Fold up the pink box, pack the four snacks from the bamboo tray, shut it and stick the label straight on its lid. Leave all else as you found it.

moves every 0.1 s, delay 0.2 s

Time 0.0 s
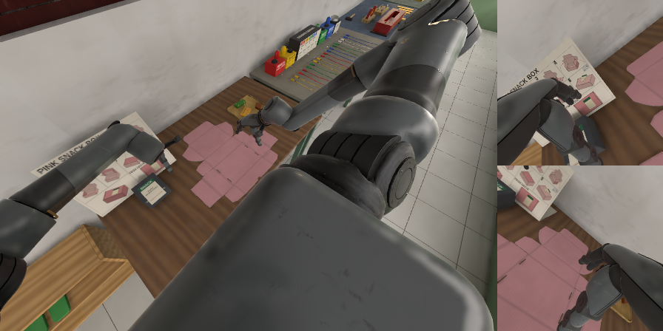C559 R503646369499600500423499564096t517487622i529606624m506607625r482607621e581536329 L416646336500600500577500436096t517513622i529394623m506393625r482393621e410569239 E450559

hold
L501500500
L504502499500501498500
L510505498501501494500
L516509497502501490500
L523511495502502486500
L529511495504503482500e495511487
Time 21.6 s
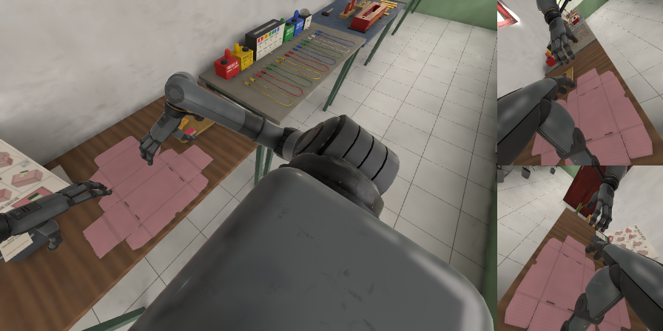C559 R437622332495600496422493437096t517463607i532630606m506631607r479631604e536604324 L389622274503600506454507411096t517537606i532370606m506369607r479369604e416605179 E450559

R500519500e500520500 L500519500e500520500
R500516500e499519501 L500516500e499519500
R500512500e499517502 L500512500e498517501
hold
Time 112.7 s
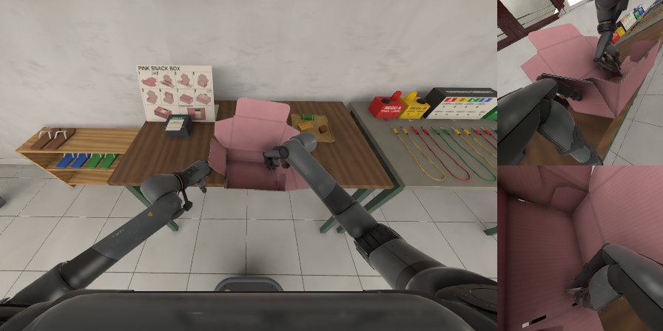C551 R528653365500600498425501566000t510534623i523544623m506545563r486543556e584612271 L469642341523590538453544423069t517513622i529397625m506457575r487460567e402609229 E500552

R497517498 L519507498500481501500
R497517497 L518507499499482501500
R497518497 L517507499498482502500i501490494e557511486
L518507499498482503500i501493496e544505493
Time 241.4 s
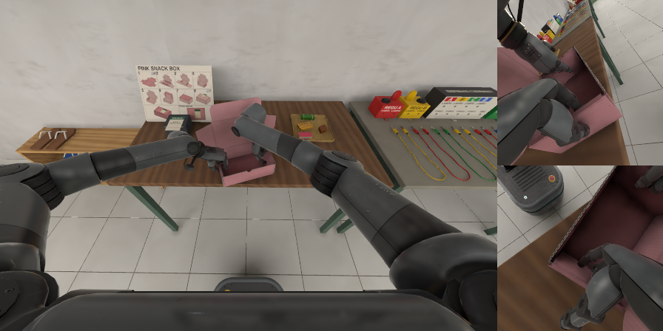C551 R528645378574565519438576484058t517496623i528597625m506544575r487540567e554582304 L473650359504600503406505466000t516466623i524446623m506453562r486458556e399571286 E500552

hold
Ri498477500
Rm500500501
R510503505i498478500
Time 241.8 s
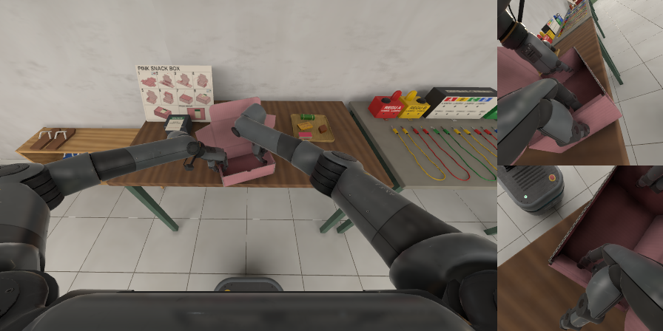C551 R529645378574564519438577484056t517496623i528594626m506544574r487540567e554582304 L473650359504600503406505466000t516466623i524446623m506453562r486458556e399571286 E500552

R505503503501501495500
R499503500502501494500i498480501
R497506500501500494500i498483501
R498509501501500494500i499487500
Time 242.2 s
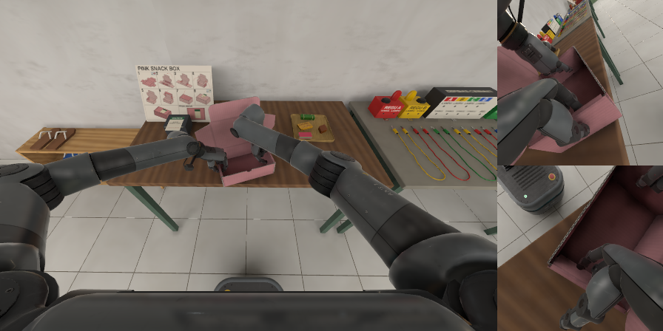C551 R527645378576563519439578485054t517496623i527590626m506544575r487540567e552582304 L473651359504600503406505466000t516466623i524446623m506454562r486458556e399572286 E500552

R499511502i499493500
R499512502500500496500i500497500
R499511502i500502500
R500508502i500505500 L494519497
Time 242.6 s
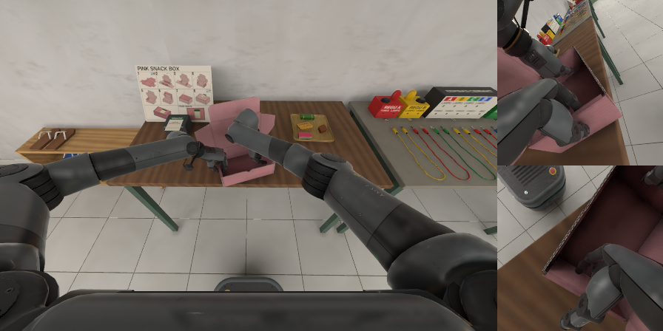C551 R525648377579558520444582486050t517496623i527581626m506544575r487540567e546582302 L472651359504600503406504466000t516466623i524446623m506453562r486458556e398571285 E500552

R502504503i501508500
R504501504i501509499
R505499505i501509499
R505499505i501507499
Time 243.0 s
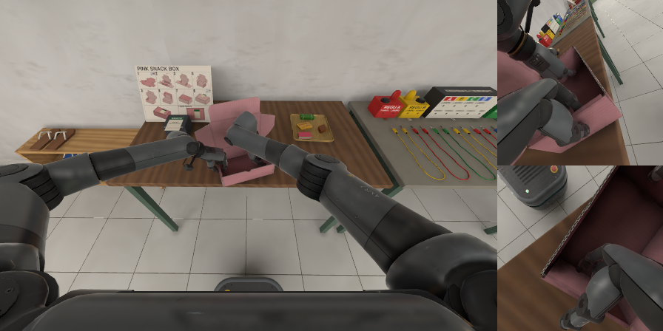C551 R525649377580557520445582486054t517496623i527589626m506544575r487540567e545582302 L472651359504600503406504466000t516466623i524446623m506453562r486458556e398571285 E500552

R503500504i500505499
Ri500503499
Ri500502500
hold
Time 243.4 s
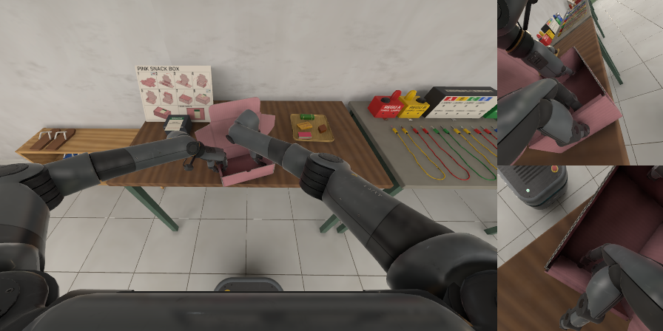C551 R527648377580557520445582486058t517496623i528597625m506544575r487540567e546582302 L472651359503600503406504466000t516466623i524446623m506454562r486458556e398571285 E500552

R502502503 L495519497
R506500504i500499500
R509500505
R510500505i500496501
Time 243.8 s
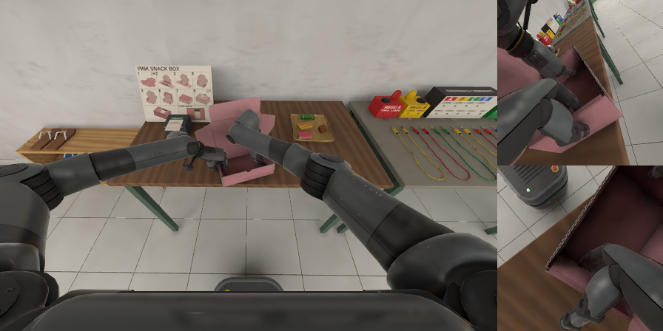C551 R527648377580557520445582486059t517496623i528599625m506544575r487540567e547582303 L472651359504600503406504466000t516466623i524446623m506453562r486458556e398571285 E500552

R512500506i500495501
R513500506i499494501m500499500
R515500506i499493501m500498500 L495519497
R515501507i499492502
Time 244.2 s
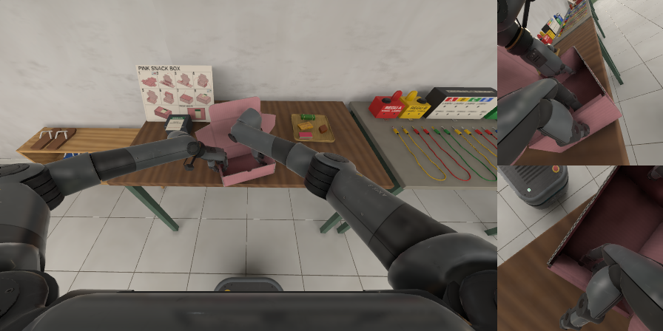C551 R529647378579558521444582486061t517496623i529601624m506545574r487540567e550582303 L473650359504600503406505466000t516465623i524445623m506453562r486458556e399572286 E500552

R515502507i499491502
Ri499490502m500497500 L494519497
Ri499490502
Ri499489502
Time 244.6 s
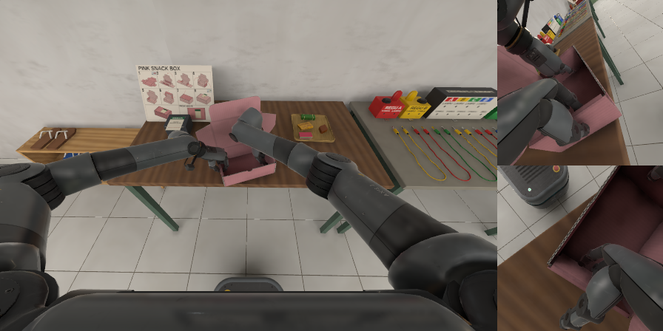C551 R530646378579558521444582485060t517496623i528600624m506545574r487540567e551582303 L474650359504600503406505466000t516465623i524445624m506453562r486458556e399572286 E500552

R512502506m500497501 L493519496
Ri499489502m500497501 L492519496
R511502506m500497502
Rm500497502
Rm500497502
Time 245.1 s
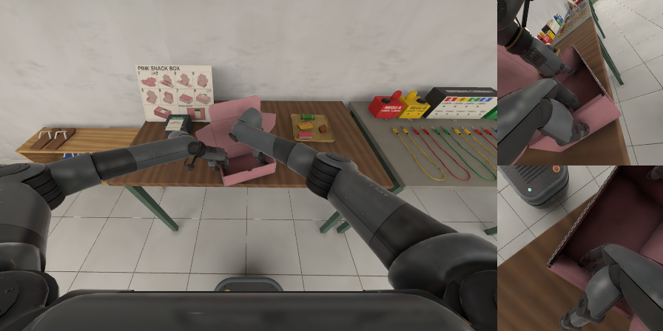C551 R529646378579558521444582485058t517496623i528598625m506544573r487540567e551582303 L474650359504600503406505466000t517465623i524445624m506453562r486458556e399572286 E500552

Ri499490501m500497502
R513503506501501496500m500497503
R513503506502501493500i499490501
R512503506502502492500
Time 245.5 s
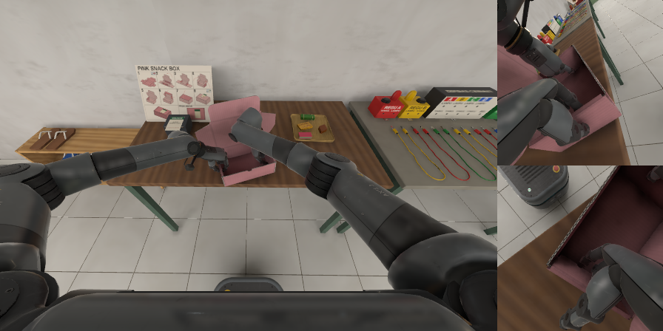C551 R529646378579557521445582485057t517496623i528597625m506543573r487540567e550582303 L473650359504600503406505466000t517465623i524445624m506453562r486458556e399572286 E500552

R512503506502502492500i499489502m500499502
R511503506502501493500
R511503505502501492500m500500502
R512504505503501492500m500500502 L492520496
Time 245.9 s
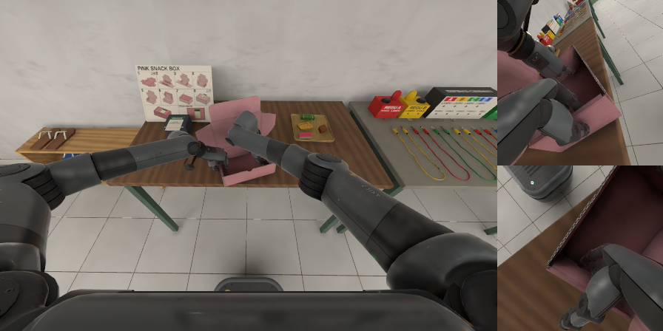C551 R529647378585549522453587488057t517496623i528597625m506542575r487540567e545582302 L474650359504600503406505466000t517465623i524445624m506453563r486458556e399572286 E500552

R512504506503501492500m500500502 L492520496
Ri499486502m500501500
R511503505501500495500i498484502m500502499
Ri498483502m500502498
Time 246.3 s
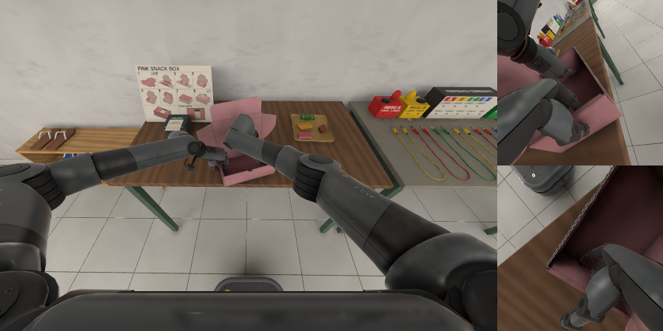C551 R529647378587544522457590491059t517496623i529601624m506542577r487540567e541582301 L473650359504600504406505466000t517465623i524445624m506453563r486458556e399572286 E500552

Ri498483502
Ri498483502
Ri498483502 L492520496
R511503506500500496500i498483502
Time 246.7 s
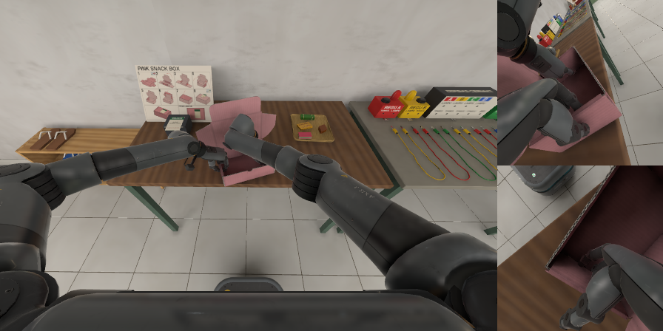C551 R529647378587543523458590491059t517496623i528598624m506544575r487540567e542582301 L473650359504600504406505466000t517465623i524445624m506453563r486458556e399572286 E500552

R505502506499499500500i498483502
R500499505497499503500i498482502
R501496504497499506500
R504494505498499508500i499490501
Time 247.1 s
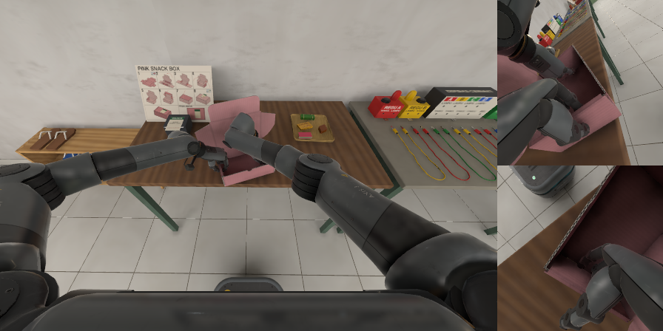C551 R528646378585548522454588488055t517496623i528591626m506544575r487540567e541581302 L473651359504600503406505466000t517465623i524445624m506454562r486458556e399572286 E500552

R508494506498500509500i499495501
R510495506497500509500i500497501
R513497507497500508500i500499500
R516501508498501507500i500502500m500498500
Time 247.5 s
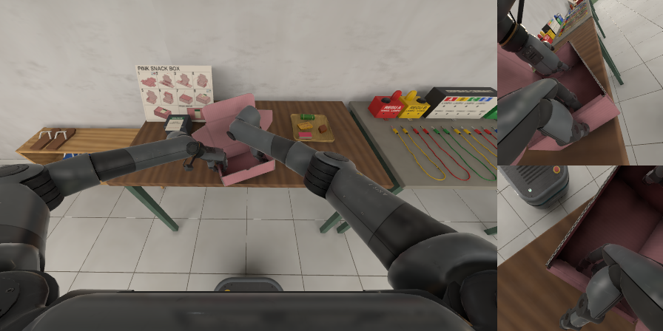C551 R528644378577560521442580483053t517496623i527586627m506545575r487541567e551582303 L473651359504600503406505465000t517464623i524444624m506454561r486458556e399572285 E500552

R518504508499502505500i501508499
R519505508i501509498m500497500 L494519496
R517504507500503501500i501507498r500498500
R515502507i501507499r500498500 L492520495
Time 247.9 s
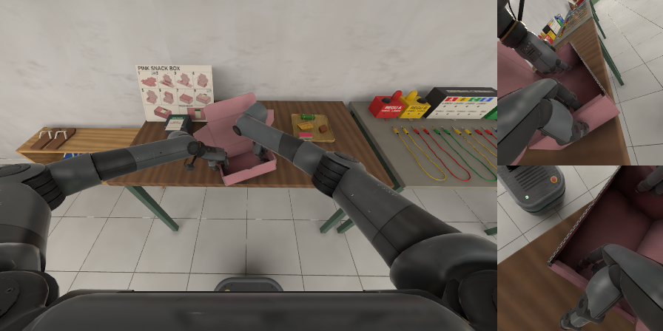C552 R529645378572566521437575481055t517496623i527590626m506546575r487541566e555582303 L474650359505600503406506466000t517463623i524443624m506454562r486458556e399572285 E500552

R513501507i501507499m500496500 L491521495
Ri501508499r500498500
R513502508i501509498m500495500r500497499
R514504508i501510498
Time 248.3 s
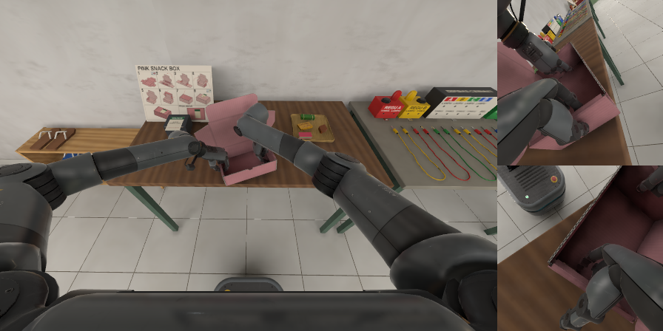C551 R530645378572566521437575481056t517496623i528592626m506546575r487541567e555582303 L474650360504600504406505466000t517463623i524443624m506453562r486458556e399572286 E500552

R514507508m500495499
R515508508i501511498
R515509508i501511498m500495498
R515509507i501511498m500495497 L489521494
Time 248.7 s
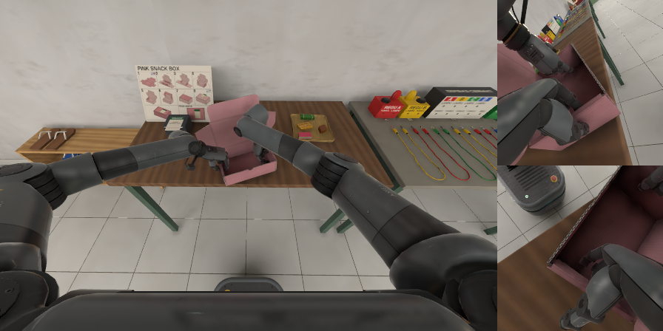C551 R530647379572566520437575481056t517496623i528593625m506545577r487539567e554583303 L474650360504600504406505466000t517463623i524443624m506453563r486458556e399572286 E500552

R514510507i501511498
R513510507500502500500m500495496r500500499 L487523494
R512509506r500501500
R512510506i501506498
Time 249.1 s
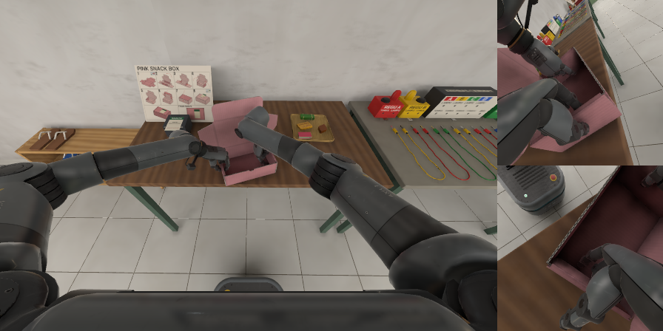C551 R530650379572566520436575481059t517496623i528599625m506543574r487538566e552583303 L474650360504600504406505466000t517464623i524443624m506452564r486458556e399572286 E500552

R512511506i501506498r500501501
R513511506i501506498r500501501
L486524493
hold
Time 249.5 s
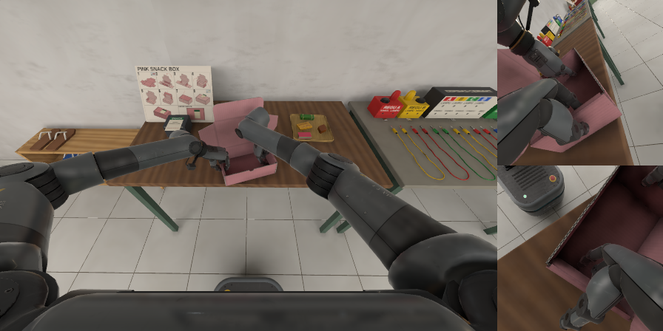C551 R530650380571567520435574481057t517496623i528597625m506542573r487540566e551583303 L474650360504600504406505466000t517463623i524443624m506452564r486458556e399572287 E500552

Ri501507499
R511508505501502499500t500504500i500498500m500500502
R503503503500502501500t500510500i499490500m500501502
R496497500500503504500t500513500i499488500m500502502 L486524493
R494493500498502510500t500513500i499487500
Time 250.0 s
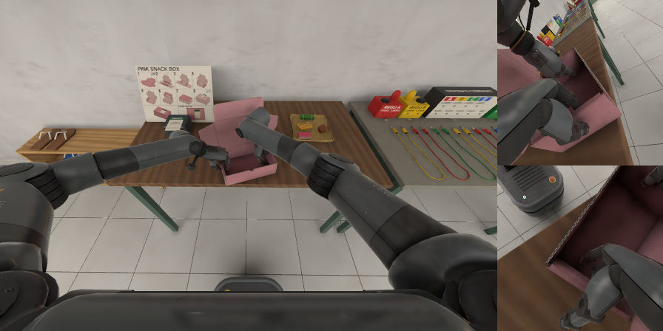C551 R530651379570569520434573481054t517499623i528595625m506542572r487540567e552583303 L474650360504600504406505466000t517463623i524443624m506452564r486458556e399572286 E500552

R496494500496501514500t500512500i499487500m500501503 L488523494
R499495502495501516500t500511500i499488500
R502497502495501517500t500509500i499488500 L492521495
R505498503495501517500t500507500i500495500
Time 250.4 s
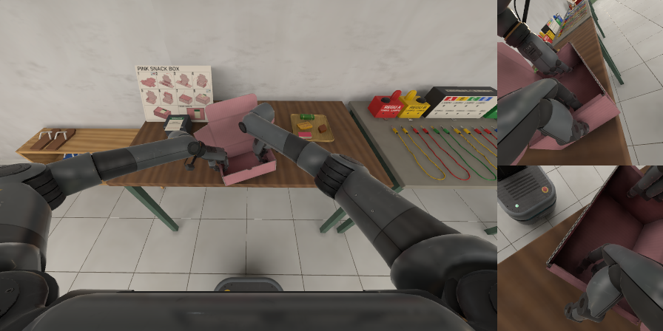C551 R528648378561577517425563480033t517513624i527579625m506544574r487541566e557584303 L473651360504600504406505466000t517463623i524443624m506454562r486458556e399572286 E500552

R507498504495501518500t500506500i500496500
R509499504495502519500t500501499i500495499m500500499
R512501505495502519500t500506499i499489498m500499497r500499498 L492521495
R514501506495502519500t501512497i499485496m500499497r500500497 L492521495
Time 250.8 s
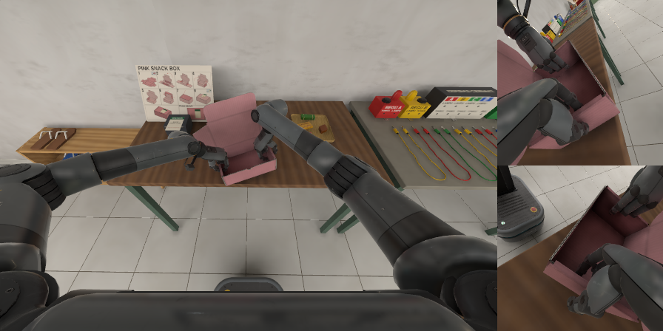C551 R526646377537592511411539475017t517523624i525568625m506545575r487543568e565585302 L474651359505600504406505466000t517463623i524443624m506454562r486458556e399572286 E500552

R516501507495503520500t501513497i499488496m500499497r500499496
R517501507495504520500t500498501i501509502m500498500r500497498
R516501507495504519500t500497502r501493500
R514501507496504514500m500495499r501492499 L489522494
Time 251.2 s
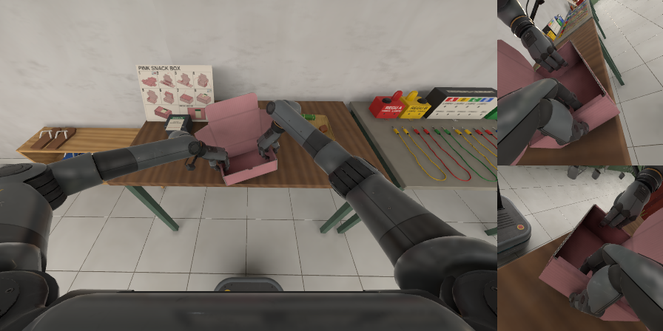C552 R527647376513599504405514472008t517527622i524554621m506549574r486547567e566585302 L475650360505600504406506466000t517462623i524442624m506453563r486458556e400572286 E500552

R511503506m500496500r501493496
Rm500494498r500498499 L486523493
R499503503499501502500t500501499m500495500r500501500 L485522493
R495504502 L485522493
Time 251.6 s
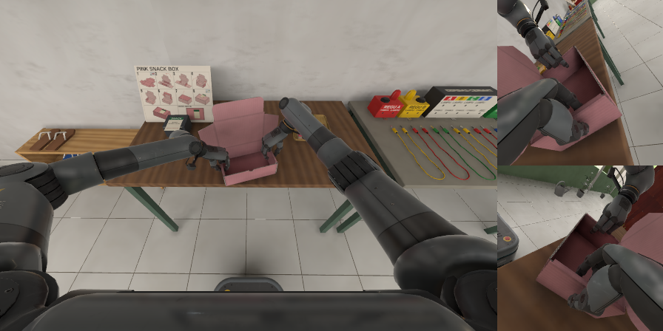C551 R528647378500600501403500474015t517525624i525567625m506546575r487539567e564582303 L474650360503600504406505466000t516464623i524443624m506452564r486458556e399572286 E500552

R494504502
L488522494497498500500
L489522495
R499504502
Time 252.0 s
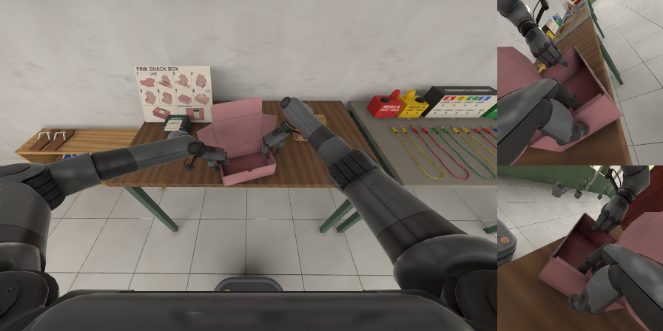C551 R528647378498600500403499474012t517526623i525568625m506541574r487540567e563581304 L473650359503600504406504466000t516464623i524444624m506453563r486458556e398572286 E500552

Rt500503500i500497500m500502501 L490522495
R499506500t500504500i500496500m500503501 L491522495
R497507498t500504500i500501500 L491522495497500499500
R496508497t500503500i500501500
